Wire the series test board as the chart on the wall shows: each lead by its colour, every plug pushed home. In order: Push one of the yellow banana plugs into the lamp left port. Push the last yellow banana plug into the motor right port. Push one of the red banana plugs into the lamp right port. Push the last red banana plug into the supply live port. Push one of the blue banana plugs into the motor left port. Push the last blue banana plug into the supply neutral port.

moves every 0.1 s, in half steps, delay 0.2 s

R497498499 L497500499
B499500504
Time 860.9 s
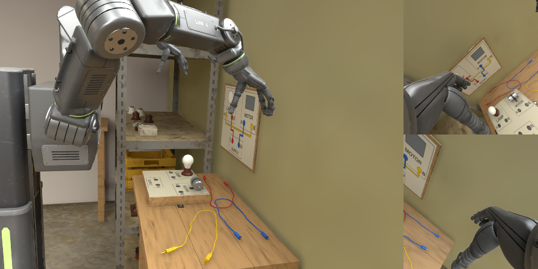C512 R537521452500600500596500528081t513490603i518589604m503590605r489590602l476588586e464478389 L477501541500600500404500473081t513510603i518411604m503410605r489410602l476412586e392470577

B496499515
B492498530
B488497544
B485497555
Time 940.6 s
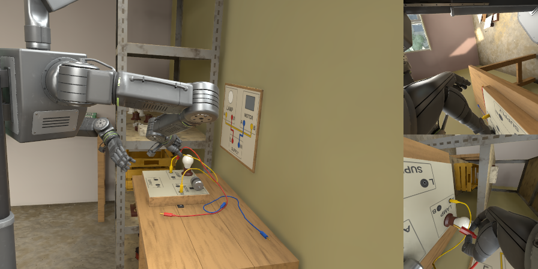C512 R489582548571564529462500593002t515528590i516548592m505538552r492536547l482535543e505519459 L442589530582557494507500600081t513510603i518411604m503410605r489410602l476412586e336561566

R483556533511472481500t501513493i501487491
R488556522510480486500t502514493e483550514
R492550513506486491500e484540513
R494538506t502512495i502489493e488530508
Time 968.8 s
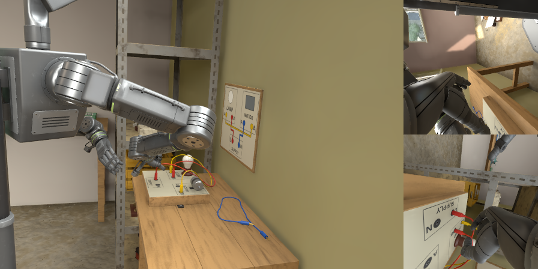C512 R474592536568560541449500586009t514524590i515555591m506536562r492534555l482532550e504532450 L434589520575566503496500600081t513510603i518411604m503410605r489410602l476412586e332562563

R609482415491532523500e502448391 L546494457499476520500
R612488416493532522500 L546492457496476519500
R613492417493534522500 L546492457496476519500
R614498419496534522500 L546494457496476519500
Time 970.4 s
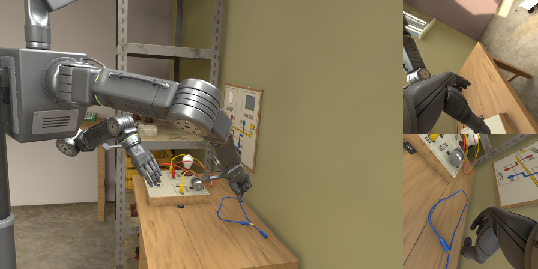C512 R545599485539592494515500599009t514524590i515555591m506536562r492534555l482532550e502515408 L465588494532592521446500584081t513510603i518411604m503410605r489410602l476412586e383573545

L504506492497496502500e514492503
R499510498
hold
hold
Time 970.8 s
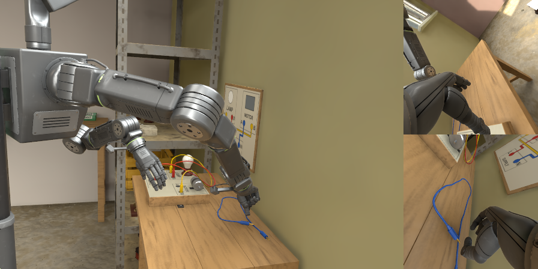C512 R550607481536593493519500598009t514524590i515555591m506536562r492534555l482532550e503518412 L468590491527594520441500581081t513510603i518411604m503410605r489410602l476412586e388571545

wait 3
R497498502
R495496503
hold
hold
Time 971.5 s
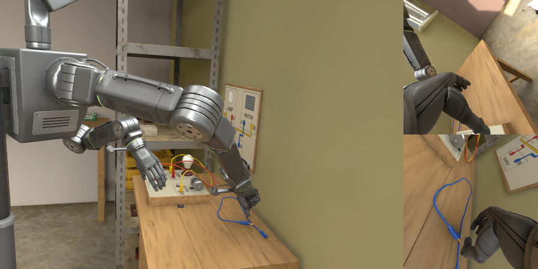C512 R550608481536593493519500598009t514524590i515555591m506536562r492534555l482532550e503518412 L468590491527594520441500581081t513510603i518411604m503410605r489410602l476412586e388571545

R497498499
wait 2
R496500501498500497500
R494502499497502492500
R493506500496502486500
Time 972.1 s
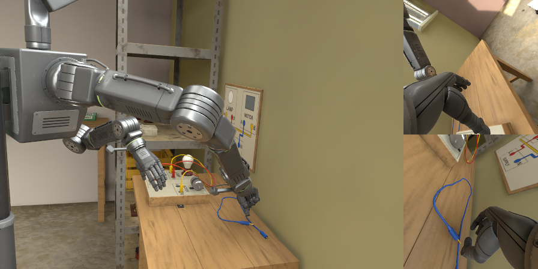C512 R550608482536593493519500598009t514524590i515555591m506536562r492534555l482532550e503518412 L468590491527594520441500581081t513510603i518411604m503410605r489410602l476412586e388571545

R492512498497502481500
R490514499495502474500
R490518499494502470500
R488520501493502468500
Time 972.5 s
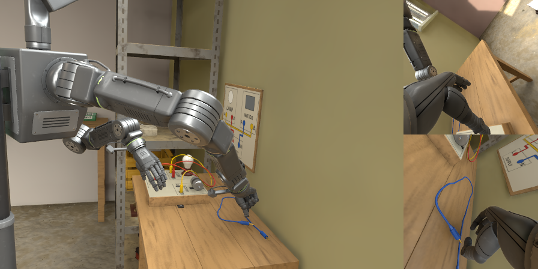C512 R550609481542590491520501598009t514524590i515555591m506536562r492534555l482532550e502521411 L468590491527594520441500581081t513510603i518411604m503410605r489410602l476412586e388571545

R489522502493502468500
R489522502493502468500
R491524501496502472500
R491526501496500476500
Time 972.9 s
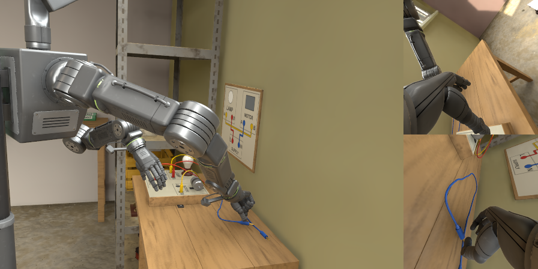C512 R549612481556582487521501598009t514524590i515555591m506536562r492534555l482532550e501527410 L468590491527594520441500581081t513510603i518411604m503410605r489410602l476412586e388571545

R493526500496500483500
R494518502498500489500
hold
hold
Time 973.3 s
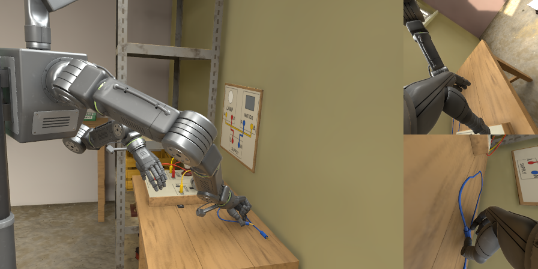C512 R548616481566573485522500598009t514524590i515555591m506536562r492534555l482532550e500532411 L468590491527594520441500581081t513510603i518411604m503410605r489410602l476412586e388571545

hold
hold
Rt501505500i501495500
hold
hold
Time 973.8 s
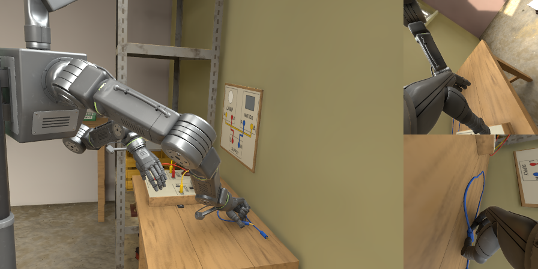C512 R548617481568572485522500598009t514524590i515555591m506536562r492534555l482532550e500534412 L468590491527594520441500581081t513510603i518411604m503410605r489410602l476412586e388571545

Ri500495500
hold
Rt500500499i500497499
Rt501510494i502489493m500500498r500500498l500501499
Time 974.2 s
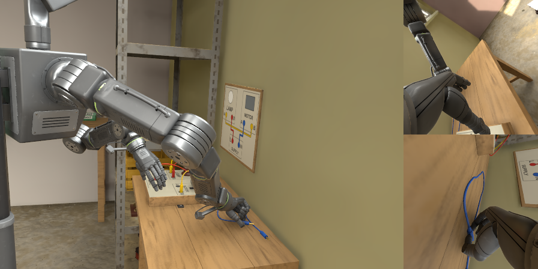C512 R548617482568572485522500598003t515528590i515551592m506536562r492534555l482532550e500534412 L468590491527594520441500581081t513510603i518411604m503410605r489410602l476412586e388571545

Rt502518489i504482487m500500497l501500498
Rt503520487i505481486r500500497
Rt503521486i505479485m500500497l501500498
Rt503522486m500500497r500500498l500500498
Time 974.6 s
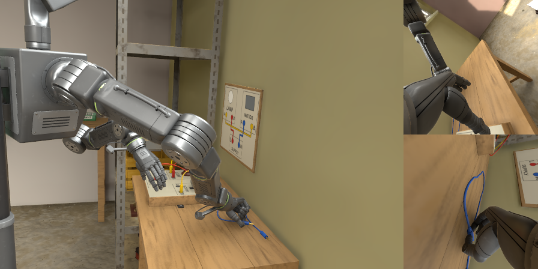C512 R548617482568572485522500598002t515529589i515549591m506536561r492534554l482533549e500534412 L468590491527594520441500581081t513510603i518411604m503410605r489410602l476412586e388571545

Rr500500498l500500498
Rm500500497r500500498l500500498
hold
R498500497t503520486i505480485m500500497r500500498l500501498
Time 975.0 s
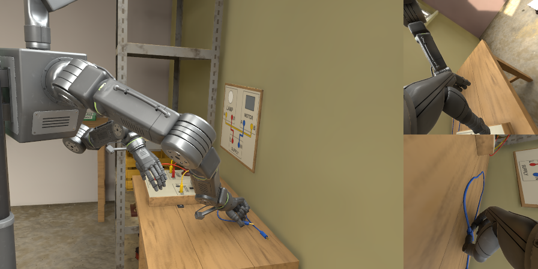C512 R548617482568572485522500598002t515529590i515549592m506536557r492534551l482533546e500534412 L468590491527594520441500581081t513510603i518411604m503410605r489410602l476412586e388571545

R498494497t503518488i504481487r500500498
R498486497t503517490i504483489m500501498
R497468499t502516491r500501498l500501499
R495448503499498503500t501512493i502488492
R488424508501496509500t500507497i502492496m500501499l500501499
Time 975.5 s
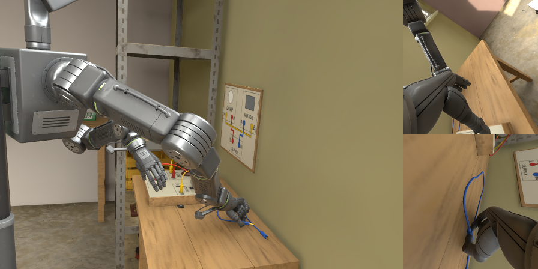C512 R548617481568572485522500598002t515529590i515549592m506536554r492534549l482534544e500533412 L468590491527594520441500581081t513510603i518411604m503410605r489410602l476412586e388571545

R479406516503494515500t500506497i501493496r499501499
R469392526506490523500
R457388536507486532500t501508496i500491495
R450398543507482539500t501510495i501490494r500501500e502444484
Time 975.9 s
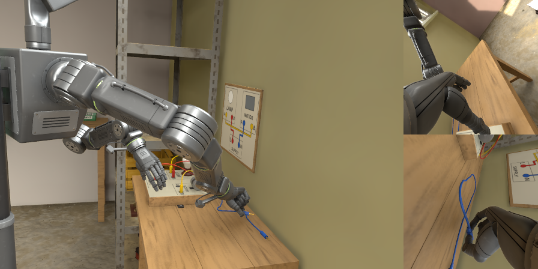C512 R547606482565574486521501598002t514529590i517549592m506538552r492535547l482535543e500527408 L468590491527594520441500581081t513510603i518411604m503410605r489410602l476412586e388571545

R444412549507482543500t502511494i502489493
R442428550506480544500t502512493i503488492
R441440552506480544500t502514492i503487491
R441450552504480545500
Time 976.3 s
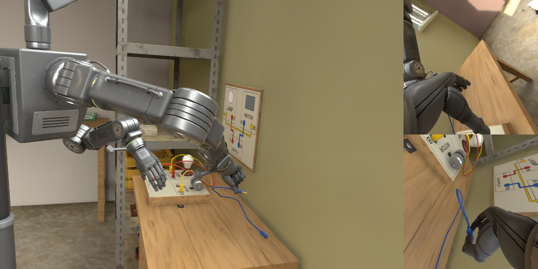C512 R539591488551586493512501599003t514528590i515549592m506538552r491536547l482535543e500518404 L468590491527594520441500581081t513510603i518411604m503410605r489410602l476412586e388571545

R441458552502480547500i503487492
R441466552502480547500
R441472552501480548500
R439478553499480546500t501512494i502489493
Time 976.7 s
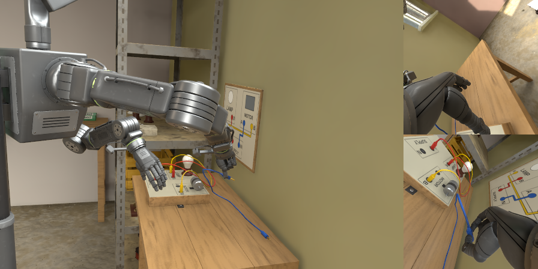C512 R529583497529596499502501600003t515528590i515549592m506538552r492536547l482535543e501514406 L468590491527594520441500581081t513510603i518411604m503410605r489410602l476412586e388571545

R441482552498480547500t501510495i502490494
R441488552497480545500t500505497i500494496r500501499
R441492552497480545500t501504498
R439498553494480545500t502505498e517516568
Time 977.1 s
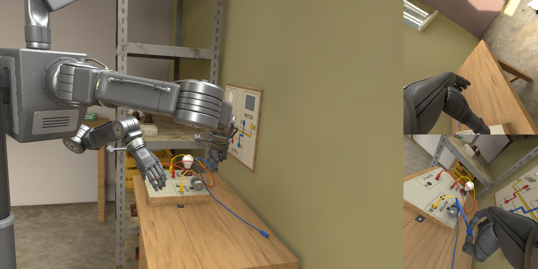C512 R519579505503600499490501600001t514530590i519548592m506538552r492536547l482535543e504514413 L468590491527594520441500581081t513510603i518411604m503410605r489410602l476412586e388571545

R441502552494480545500i501494497e516520578
R440508550491480544500e512524579
R440512550489482545500e508532584
R440518550488482544500e504538593
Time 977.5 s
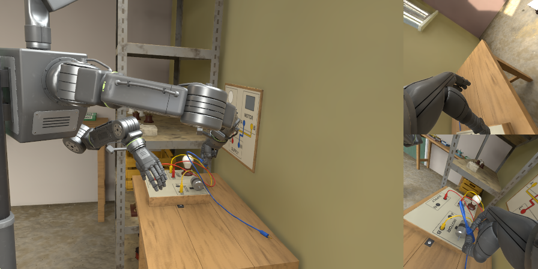C512 R509579513479598495479500598003t515528590i515548591m506538552r492537547l482535543e507517424 L468590491527594520441500581081t513510603i518411604m503410605r489410602l476412586e388571545

R441524552487482542500e497540593
R441534552487480542500e491548605
R440544550486482540500
R443556545487482538500t501507497i501493496
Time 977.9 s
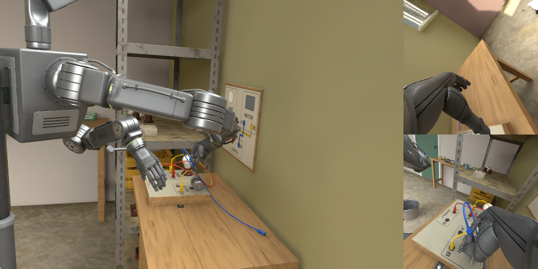C512 R499581521456589485468500595003t515528590i515548591m506538552r492537547l482535543e507522438 L468590491527594520441500581081t513510603i518411604m503410605r489410602l476412586e388571545

R452562539487486531500t501509496i502492495
R464564529491490523500t501511495i502489494
R475558517493494514500t501512494i502488493
R484546508t501513493i501487492
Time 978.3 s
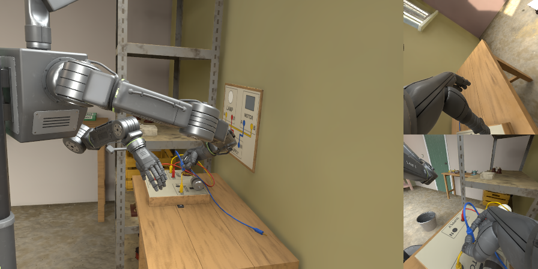C512 R490589528440576473459500591003t515528590i515548591m506538552r492537547l482535543e504531454 L468590491527594520441500581081t513510603i518411604m503410605r489410602l476412586e388571545

R491532504t502514493i500487492
R494518502500498500500t502510496i499490495
Rt502506498i499493497
R497502499
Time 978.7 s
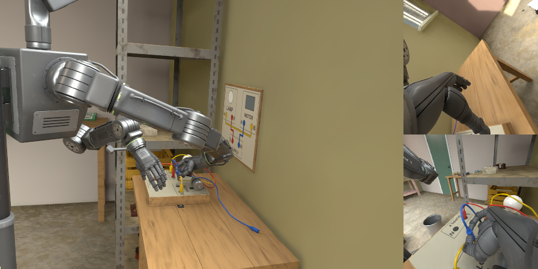C512 R487597530436570469456500590002t513529589i517548592m506538552r492537546l482535543e499538462 L468590491527594520441500581081t513510603i518411604m503410605r489410602l476412586e388571545

hold
hold
hold
hold
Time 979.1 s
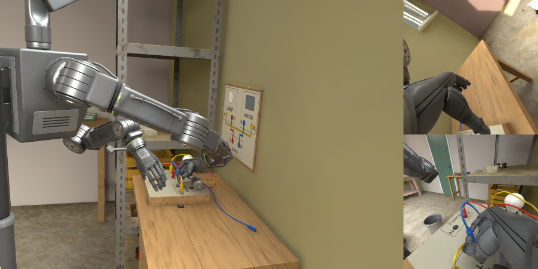C512 R487599530437571469455500590002t514528590i515548592m506538552r492537546l482535543e498539463 L468590491527594520441500581081t513510603i518411604m503410605r489410602l476412586e388571545

hold
hold
hold
R497484499501502497500
R498466501
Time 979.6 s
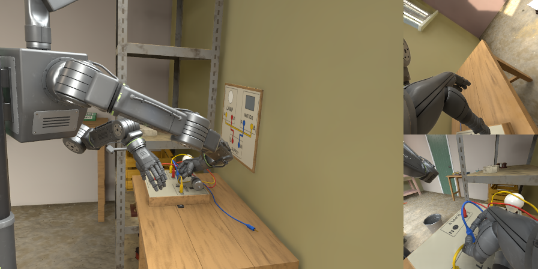C512 R487599530437571469455500590003t514528590i515548592m506538552r492537546l482535543e498539463 L468590491527594520441500581081t513510603i518411604m503410605r489410602l476412586e388571545

R499438503503506493500e524460472
R499416503503506491500e529446464
R498402504505508489500e530440458
R491400504507508488500t501509496i502491495e526440456
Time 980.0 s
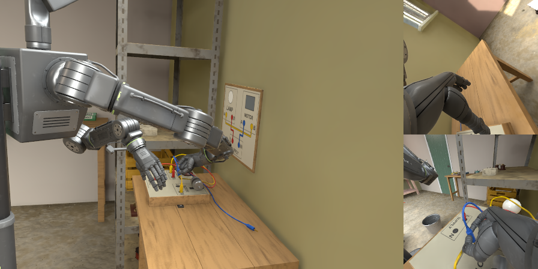C512 R487593530438572470457500590003t514528590i515548592m506538552r492537546l482535543e500536460 L468590491527594520441500581081t513510603i518411604m503410605r489410602l476412586e388571545

R472418502505510489500t501510495i502490494
R454442499505510489500t501512494i502488493
R447468497503508491500t502513493i503487492
R451488494503506493500t502514493i503486491
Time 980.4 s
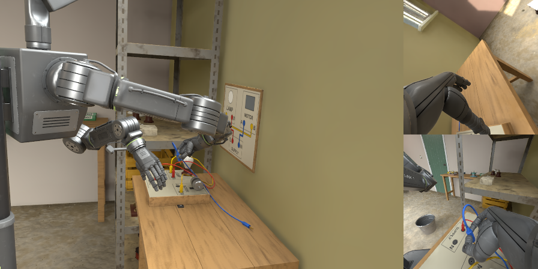C512 R486579531441577475462500592002t514528590i515548592m506538552r492537546l482535543e505526453 L468590491527594520441500581081t513510603i518411604m503410605r489410602l476412586e388571545

R466496496t503515492
Rt502513494i503487492
R490500499500502500500t502508496i502491495
R494500499t501507497i501493496
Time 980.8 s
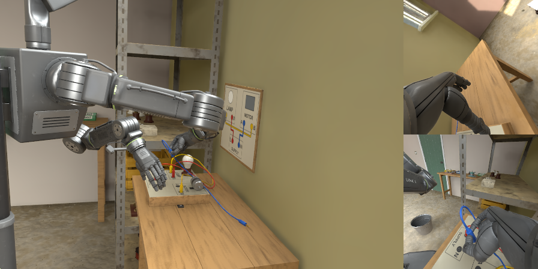C512 R479576531444580479465500594002t514529590i515548592m506538552r492537546l482535543e507523448 L468590491527594520441500581081t513510603i518411604m503410605r489410602l476412586e388571545

hold
Ri501493496
hold
hold
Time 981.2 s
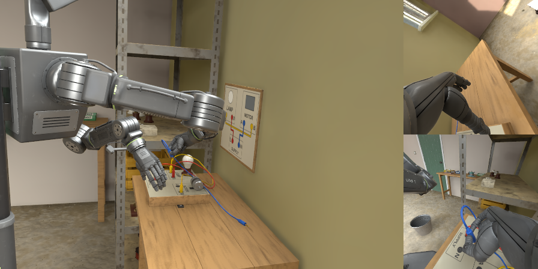C512 R478576530443580479465500594002t514528590i515548592m506538552r492537546l482535543e507523447 L468590491527594520441500581081t513510603i518411604m503410605r489410602l476412586e388571545

R497516499
R496538498
R496564498
R496582498500498500500e488542518
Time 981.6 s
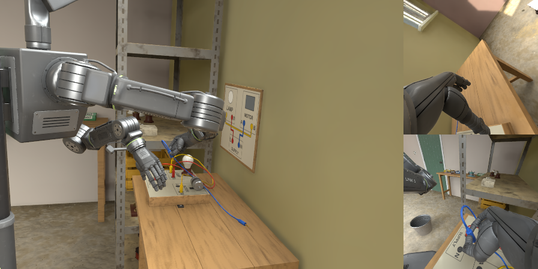C512 R478578530443580479465500594002t514528590i515548592m506538552r492537546l482535543e507523447 L468590491527594520441500581081t513510603i518411604m503410605r489410602l476412586e388571545

R499588496498496504500e484546527
R505582497497492507500t501509496i502491495e481548537
R516564499497490509500t501510496i502490494e479544540
R524544501496490512500t501511495i503488493e478536546
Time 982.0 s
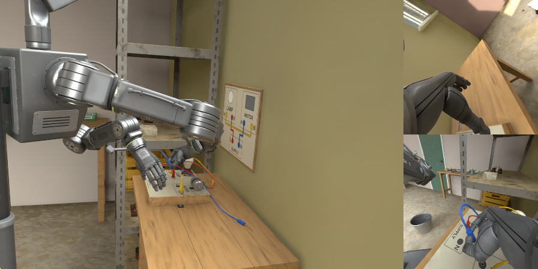C512 R479590530442579478464500593002t514528590i515548592m506538552r492537546l482535543e505529450 L468590491527594520441500581081t513510603i518411604m503410605r489410602l476412586e388571545

R528528503497490509500t501513494i502487492
R528516503497492509500t502514493i503486491
R521508503497492507500t502515492i503485490
R516504502496494505500t503513494i502487492
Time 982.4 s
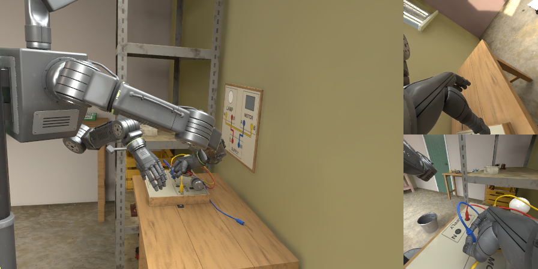C512 R483598530439574473459500591002t513529590i516548592m506538552r492537546l482535543e502536456 L468590491527594520441500581081t513510603i518411604m503410605r489410602l476412586e388571545

Rt502509496i501491495
Rt503507497i501493496
R500498500
hold
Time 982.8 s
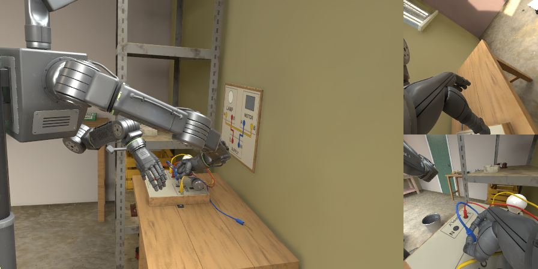C512 R485599530438572469456500590002t513529590i515548592m506538552r492537546l482535543e499538461 L468590491527594520441500581081t513510603i518411604m503410605r489410602l476412586e388571545

hold
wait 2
R496502498502500496500
R492504496504500492500
R491508494507500488500
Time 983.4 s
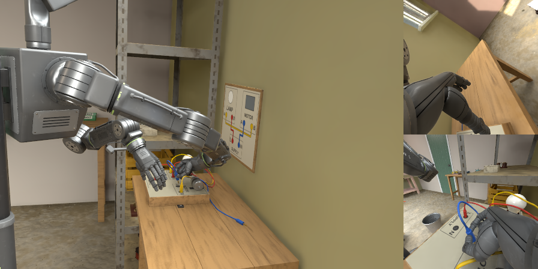C512 R486599530438572469456500590002t514529590i516548592m506538552r492537546l482535543e499538462 L468590491527594520441500581081t513510603i518411604m503410605r489410602l476412586e388571545

R491508494507500488500
hold
R495502496
hold
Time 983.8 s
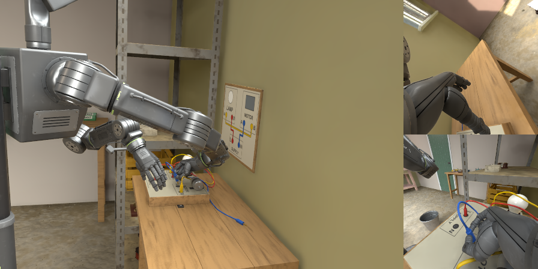C512 R485600530441576471456500590002t514529590i516548592m506538552r492537546l482535543e500537459 L468590491527594520441500581081t513510603i518411604m503410605r489410602l476412586e388571545

hold
R497498499
hold
hold
R497500499
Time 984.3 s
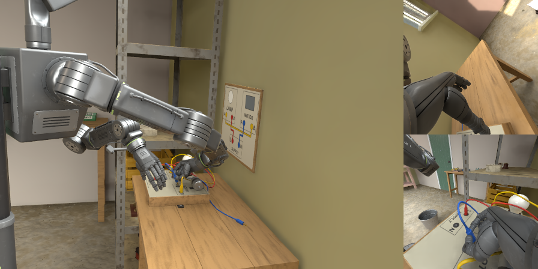C512 R485601529443577472456500590002t514529590i516548592m506538552r492537546l482535543e501537458 L468590491527594520441500581081t513510603i518411604m503410605r489410602l476412586e388571545

R497502499
R497504499
R497504499
R499504498
R499506498
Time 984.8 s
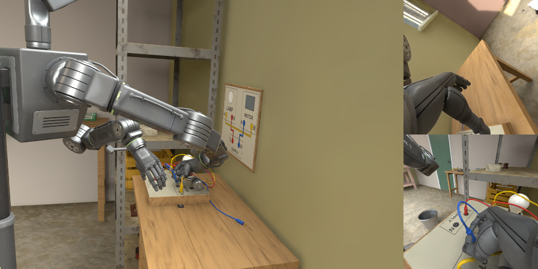C512 R485601529443577472456500590002t514529590i516548592m506538552r492537546l482535543e500537458 L468590491527594520441500581081t513510603i518411604m503410605r489410602l476412586e388571545

hold
R497504499
hold
hold
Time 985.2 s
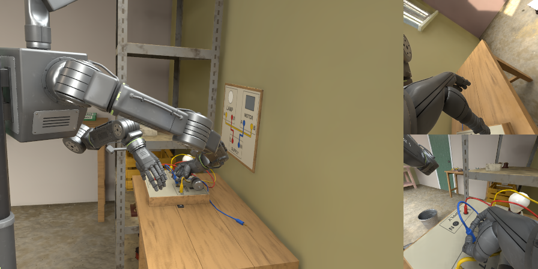C512 R485602529443577472456500590002t514529590i516548592m506538552r492537546l482535543e500538459 L468590491527594520441500581081t513510603i518411604m503410605r489410602l476412586e388571545

R497500499
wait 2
R497498499501500497500t501509496i501491495m500500501
R498498501505500489500t502512495i502488493
R501498502509500482500t502512494
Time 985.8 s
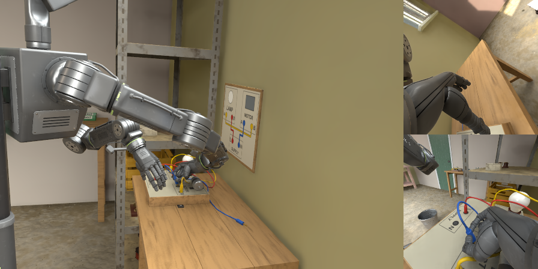C512 R485603529443577472456500590002t514529590i516548592m506538552r492537546l482535543e500538459 L468590491527594520441500581081t513510603i518411604m503410605r489410602l476412586e388571545

R505498504512500475500
R508498504513500472500t502514493i503486491
R508498504512500471500t502517491i504484489
R508500504513500469500t502519489i504482487e513476479
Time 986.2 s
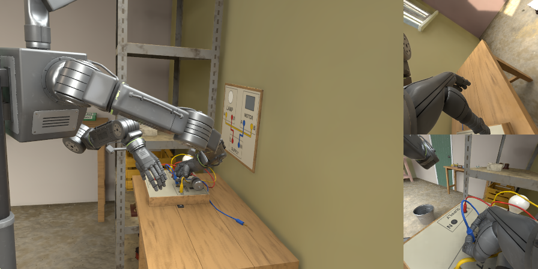C512 R486603530451584476456500590002t515529590i515548593m506538553r492537546l482535543e501537457 L468590491528594520441500581081t513510603i518411604m503410605r489410602l476412586e388571545

R508500504513500469500t503521487i505480484e512476482
R507502503513500472500t503523485i505478482e511478483
R505504504511500481500t502517489i503486489
R505508504507502488500t503519488i504484488m500499500
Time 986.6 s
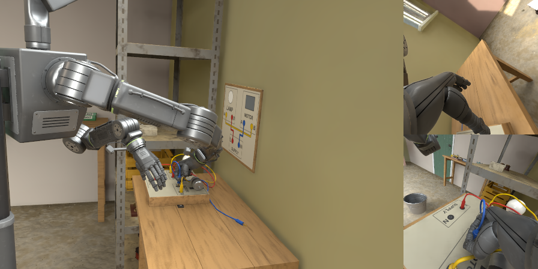C512 R487603531465592482456501590000t515533589i517542589m505538552r492537546l482535543e503533453 L468590491527594520441500581081t513510603i518411604m503410605r489410602l476412586e388571545

R505512504t503520486i504483486
R507516503t503521486i504482486
R507518503t503521485i504482485
R507518503t503522485 L501500502
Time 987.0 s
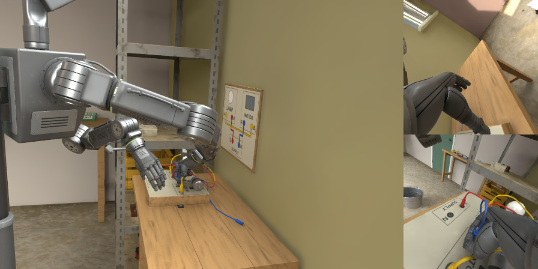C512 R487604531471594485456500590000t516533589i517541590m505538552r492537546l482535543e504532452 L468590491528594520441500581081t513510603i518411604m503410605r489410602l476412586e388571545

R507518503
R507520503t503523484i504482484
R507522503
R501498502500500500500
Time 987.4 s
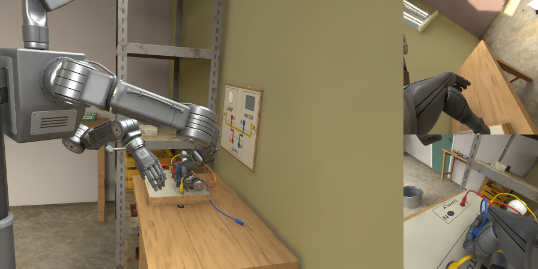C512 R487605531471595486456500590000t516533590i517541590m505538551r492537546l482535543e504533452 L468590491528594520441500581081t513510603i518411604m503410605r489410602l476412586e388571545

hold
hold
R502498503t503523483i505481483
hold
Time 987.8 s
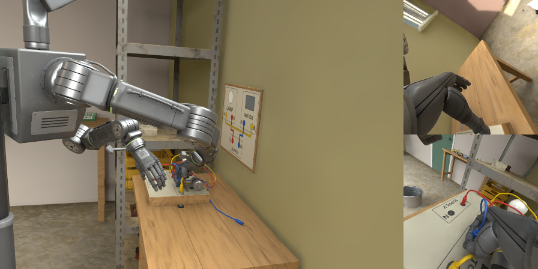C512 R487606531471595485456500590000t516533590i517541591m505538552r492537546l482535543e504533451 L468590491527594520441500581081t513510603i518411604m503410605r489410602l476412586e388571545

hold
R500498500t503521484i504483484m500500501r500499501
R497496499t501512492i502493492m500499504r500498502l501499502
Rt499498499i499507499m500499507r500498506l501499504
